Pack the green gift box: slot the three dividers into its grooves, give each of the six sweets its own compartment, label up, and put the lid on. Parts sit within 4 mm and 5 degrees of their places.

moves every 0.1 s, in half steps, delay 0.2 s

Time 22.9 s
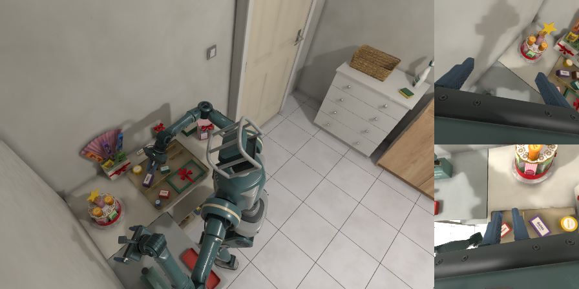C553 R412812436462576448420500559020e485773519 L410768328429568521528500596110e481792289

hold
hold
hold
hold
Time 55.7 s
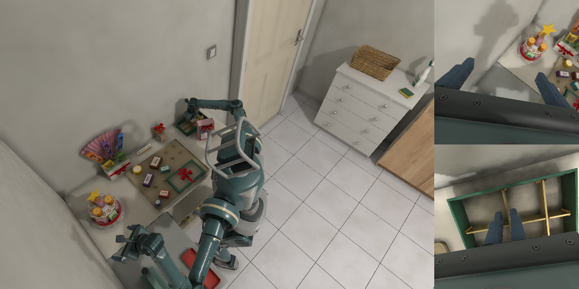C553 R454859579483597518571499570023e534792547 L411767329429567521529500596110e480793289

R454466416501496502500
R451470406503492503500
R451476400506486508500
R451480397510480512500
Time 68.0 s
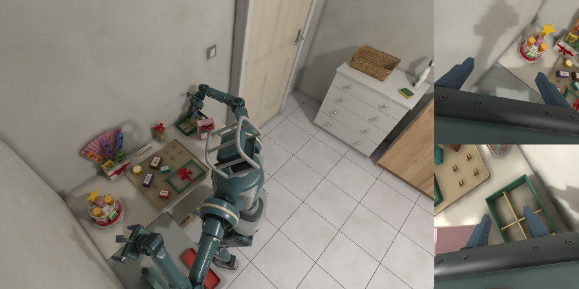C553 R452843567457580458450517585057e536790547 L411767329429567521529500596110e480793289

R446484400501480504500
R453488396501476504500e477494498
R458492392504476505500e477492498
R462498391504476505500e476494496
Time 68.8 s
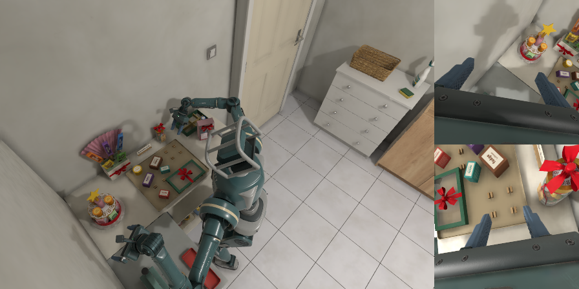C553 R434840525466579449426511567057e526789546 L411768329429567521529500596110e480793289

R466508390499476506500
R466512390499476506500
R463514393501478507500
R459514394501478507500e432508468
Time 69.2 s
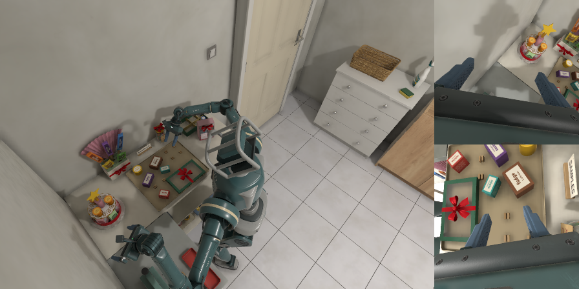C553 R426842499473578444414507551057e515791542 L411767329429567521529500596110e480793289

R456516396501476504500e424506459
R451518400501476504500
R447520401499476506500
R442522405499478506500
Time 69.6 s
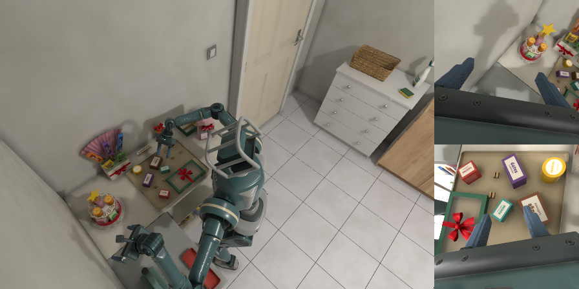C553 R417845480480578440407504537057e500793533 L411767329429567521528500596110e480793289

R439522410499478506500
R436522423499486506500
R442522439500494503500
R453518459
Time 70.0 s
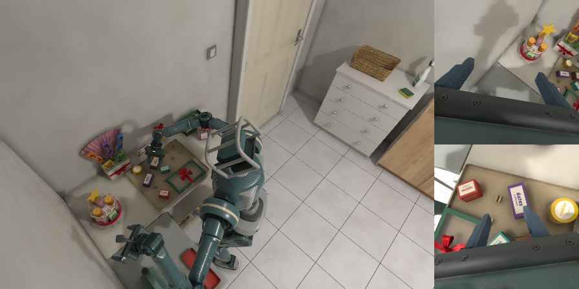C553 R404850461486576437403501522057e483798516 L411768329429567521528500596110e480793289

R468514474
R484508490
hold
R498500501
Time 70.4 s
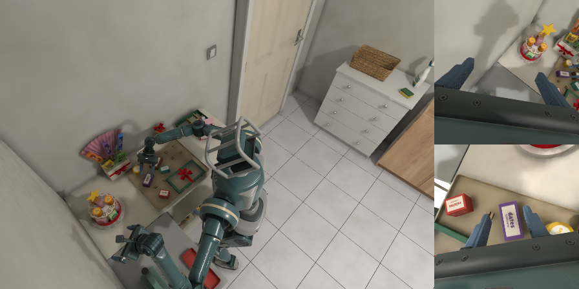C553 R397853454486576437402501522057e477800506 L411767329429567521529500596110e480793289

hold
R500502500
R500514500
R500528500500498500500
R502536499
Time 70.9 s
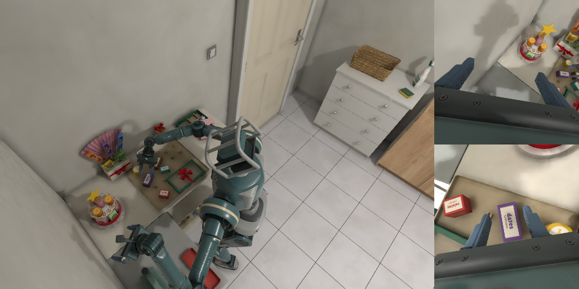C553 R397855454486576437402501522057e477800506 L411767329429567521529500596110e480793289

R502536499
R500532500
R500528500
R500516500
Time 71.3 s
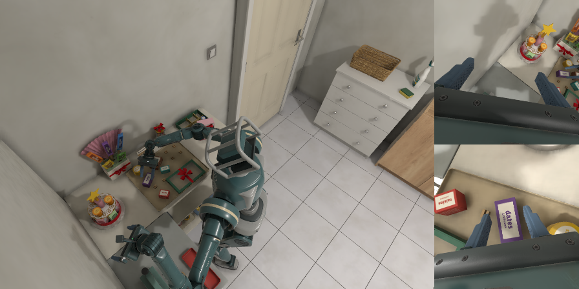C553 R397862454487576437402501521057e477804503 L411767329429567521529500596110e480793289

hold
hold
R498500501500500500483
hold
hold
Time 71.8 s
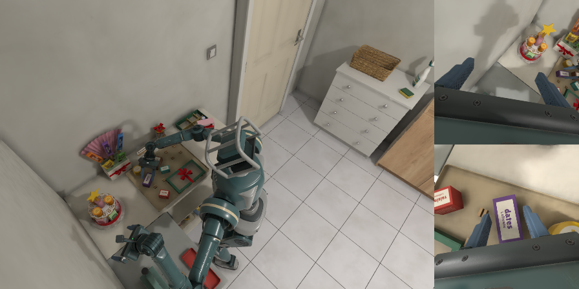C553 R397864454487576437402501521057e477805502 L411767329429567521529500596110e480793289

hold
hold
hold
R500486500
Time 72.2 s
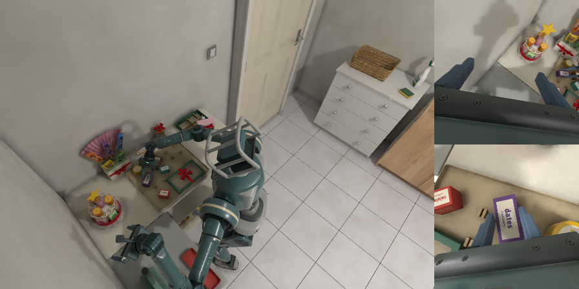C553 R397864454487576437402501521042e476805502 L411767329429567521529500596110e480793289

R500470500
R504456505
R511452514
R526454538
R541460562
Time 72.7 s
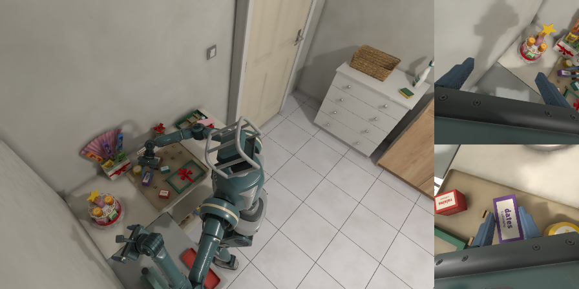C553 R398856455487576437402500521042e478801506 L411768329429567521529500596110e480793289

R551466580499504498500e553476580
R553470589499508498500
R554472593502512499500
R552474594504514499500
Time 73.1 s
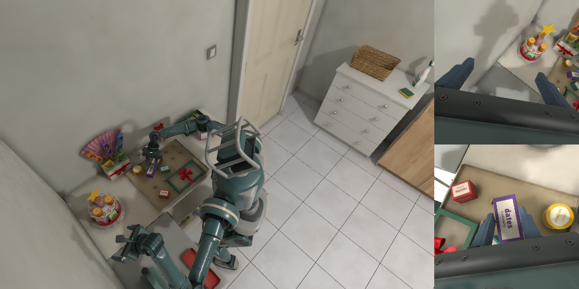C553 R408848471485576437403501524042e488796523 L411767329429567521529500596110e480793289

R549474597506516498500
R549476597507516496500
R547478598507516496500
R546480600507516496500
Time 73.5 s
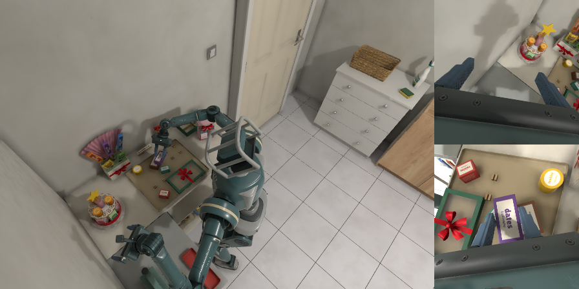C553 R419843492479579443406501535042e504792536 L411768329429567521529500596110e480793289

R544480601505516496500
R543482599503516497500e560482526
R543484599502516499500e562484522
R542486601498518501500e559490518
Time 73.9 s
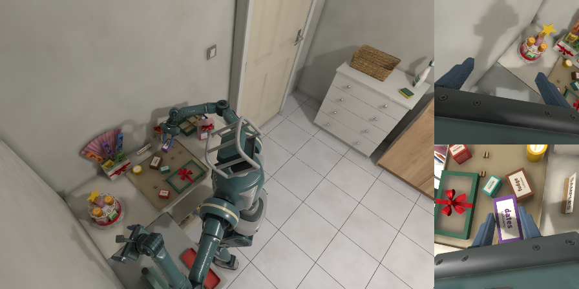C553 R427839510475582448411501545042e517789543 L411768329429567521529500596110e480793289

R540490602497518503500
R540494602495516504500
R542500601493516504500
R545508598493516504500
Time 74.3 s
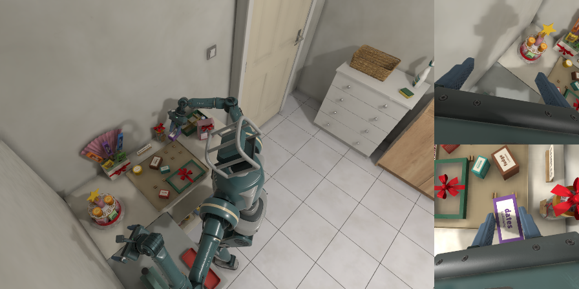C553 R437836534466580451418500557042e529788546 L411768329429567521529500596110e480793289

R548522593495518504500
R550536586497516505500
R548548567497514503500
R543552545500512500500
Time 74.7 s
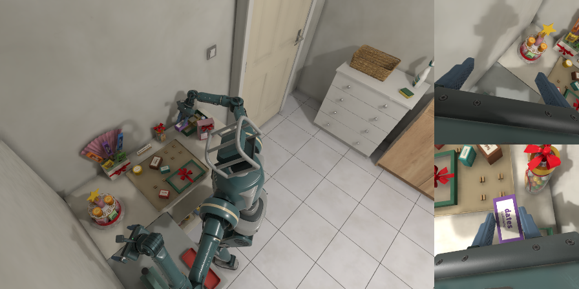C553 R447841554458577452426501567042e537790547 L411767329429567521529500596110e480793289

R532544526
R520532512500502500500
R509518505
hold
